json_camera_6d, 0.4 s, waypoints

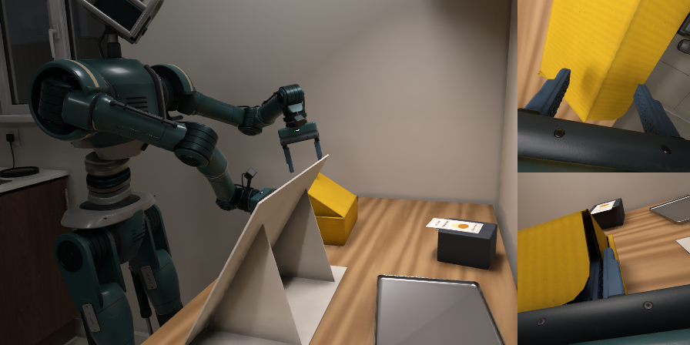R 107 89 1227, 93 9 -35, -37 25 -90, 2. L 139 -21 1347, 23 97 9, -95 20 22, 77. Base. Camera 431, -4 -98 -20
{"right": {"position": [0.107, 0.089, 1.227], "rotation": [-0.008, -0.964, -0.267, -0.366, 0.251, -0.896], "gripper": 0.002}, "left": {"position": [0.139, -0.021, 1.347], "rotation": [-0.192, 0.140, -0.971, -0.954, 0.204, 0.218], "gripper": 0.077}, "base": [0.000, 0.000, 0.000]}

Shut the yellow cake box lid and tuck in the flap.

{"right": {"position": [0.108, 0.091, 1.227], "rotation": [0.015, -0.962, -0.273, -0.368, 0.249, -0.896], "gripper": 0.018}, "left": {"position": [0.129, 0.010, 1.319], "rotation": [-0.337, 0.183, -0.924, -0.916, 0.162, 0.366], "gripper": 0.077}, "base": [0.000, 0.000, 0.000]}
